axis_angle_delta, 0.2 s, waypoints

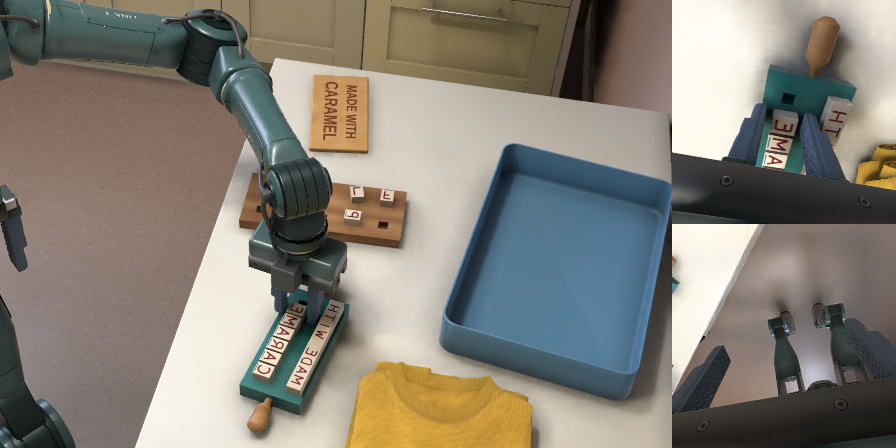R 412 57 325, 0 0 -100, 0 -100 0, 110. L 428 441 39, 0 0 -100, 86 51 0, 34. Camera 1152 -94 1120, -54 44 -72, 60 80 4

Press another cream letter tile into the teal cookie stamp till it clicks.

right position: 0.0 0.0 0.0; rotation: 0.03 0.04 1.00 0.2
left position: -0.4 0.6 2.6; rotation: -0.59 0.23 -0.77 0.3
